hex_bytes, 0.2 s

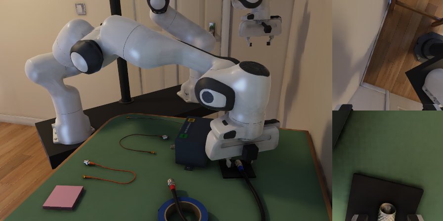R 188 465 631, -2 99 10, 97 0 23, 44. L 444 289 1338, 1 99 -16, -100 0 -5, 80. Camera 495, -2 43 90, 100 4 0

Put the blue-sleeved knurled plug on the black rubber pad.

8337E86CB800800800000800800800800800800000
